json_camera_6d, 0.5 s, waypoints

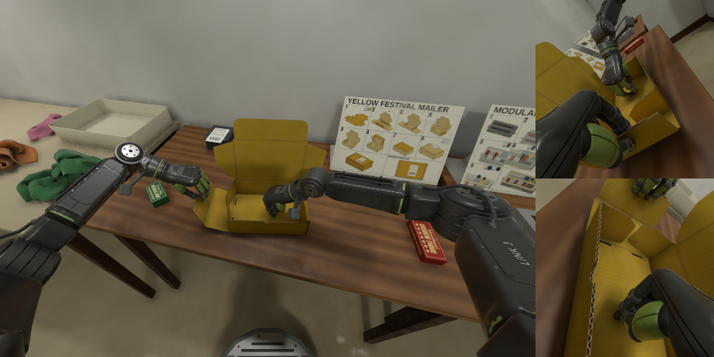R 21 122 681, -2 70 71, -90 -33 29, 0, tips 12 50 119, 20 45 123, 2 48 123, -13 51 122, -28 53 109. L -210 61 626, 30 67 68, -95 22 20, 0, tips 15 -38 123, 20 -50 123, 7 -50 125, -13 -51 121, -28 -52 110. Base. Head 0 45. Camera 585, 0 -71 -71
{"right": {"position": [0.021, 0.122, 0.681], "rotation": [-0.437, 0.635, -0.636, -0.899, -0.327, 0.291], "gripper": 0.000, "thumb": [0.012, 0.050, 0.119], "index": [0.020, 0.045, 0.123], "middle": [0.002, 0.048, 0.123], "ring": [-0.013, 0.051, 0.122], "little": [-0.028, 0.053, 0.109]}, "left": {"position": [-0.210, 0.061, 0.626], "rotation": [0.012, 0.707, -0.707, -0.954, 0.220, 0.204], "gripper": 0.000, "thumb": [0.015, -0.038, 0.123], "index": [0.020, -0.050, 0.123], "middle": [0.007, -0.050, 0.125], "ring": [-0.013, -0.051, 0.121], "little": [-0.028, -0.052, 0.110]}, "base": [0.000, 0.000, 0.000], "head": [-0.001, 0.785]}

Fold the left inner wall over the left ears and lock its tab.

{"right": {"position": [0.024, 0.133, 0.688], "rotation": [-0.437, 0.632, -0.640, -0.899, -0.316, 0.302], "gripper": 0.000, "thumb": [0.013, 0.044, 0.120], "index": [0.024, 0.049, 0.125], "middle": [0.003, 0.050, 0.126], "ring": [-0.012, 0.050, 0.122], "little": [-0.028, 0.053, 0.109]}, "left": {"position": [-0.135, 0.034, 0.600], "rotation": [0.018, 0.711, -0.703, -1.000, 0.025, 0.000], "gripper": 0.000, "thumb": [0.020, -0.074, 0.103], "index": [0.019, -0.035, 0.116], "middle": [0.006, -0.039, 0.117], "ring": [-0.012, -0.044, 0.118], "little": [-0.026, -0.047, 0.108]}, "base": [0.000, 0.000, 0.001], "head": [-0.001, 0.785]}
